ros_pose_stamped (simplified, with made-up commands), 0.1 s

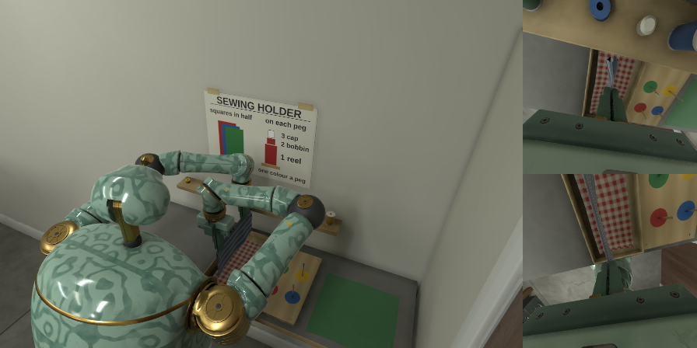R 385 -41 979, 0 -4 -100, 0 -100 4, 2. L 556 -40 979, 0 -3 -100, 1 -100 3, 2. Base. Camera -267 -500 1749, 76 36 -53, 43 -90 1
right_pose: {position: {x: 0.3846, y: -0.0408, z: 0.9789}, orientation: {x: 1.000, y: -0.002, z: -0.001, w: 0.019}}
right_gripper: {position: 0.0020}
left_pose: {position: {x: 0.5558, y: -0.0401, z: 0.9793}, orientation: {x: 1.000, y: 0.003, z: -0.002, w: 0.016}}
left_gripper: {position: 0.0021}
base: {forward: 0.0000, left: 0.0000, turn_left: 0.000}

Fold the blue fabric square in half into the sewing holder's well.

right_pose: {position: {x: 0.3831, y: -0.0704, z: 0.9774}, orientation: {x: 1.000, y: -0.002, z: -0.003, w: 0.029}}
right_gripper: {position: 0.0003}
left_pose: {position: {x: 0.5573, y: -0.0688, z: 0.9776}, orientation: {x: 1.000, y: 0.002, z: 0.000, w: 0.026}}
left_gripper: {position: 0.0005}
